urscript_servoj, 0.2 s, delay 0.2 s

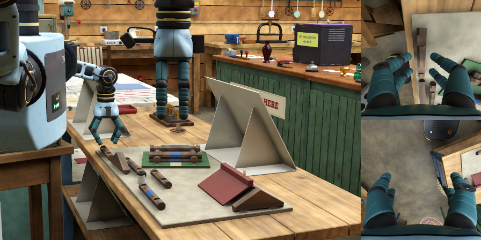R joints -8 132 29 115 -45 86 128, 376 -257 348, 0 0 -100, 0 100 0, 112, tips 19 -66 131, 19 66 131, -19 66 131, -19 -66 131. L joints 89 133 -106 103 -93 74 -11, 142 624 71, 0 0 -100, 95 32 0, 35, tips 19 26 131, 19 -26 131, -19 -25 131, -19 26 131. Torso joints 673. Base. Camera 384 -1210 516, 1 98 -20, 100 0 1
servoj([-0.1456, 2.3091, 0.5139, 2.0084, -0.7883, 1.4997, 2.2326]) # right
rq_move(0) # right
set_thumb([0.019, -0.066, 0.131]) # right
set_index([0.019, 0.066, 0.131]) # right
set_middle([-0.019, 0.066, 0.131]) # right
set_ring([-0.019, -0.066, 0.131]) # right
servoj([1.5596, 2.3280, -1.8434, 1.8020, -1.6288, 1.2956, -0.1920]) # left
rq_move(174) # left
set_thumb([0.019, 0.026, 0.131]) # left
set_index([0.019, -0.026, 0.131]) # left
set_middle([-0.019, -0.025, 0.131]) # left
set_ring([-0.019, 0.026, 0.131]) # left
set_torso([0.673])
set_base([0.000, 0.000, 0.0000])

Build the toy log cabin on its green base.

servoj([1.5999, 2.2910, -1.9767, 1.7542, -1.6648, 1.1943, -0.1884]) # left
set_thumb([0.019, 0.026, 0.130]) # left
set_ring([-0.019, 0.025, 0.131]) # left
set_base([0.000, 0.000, -0.0004])
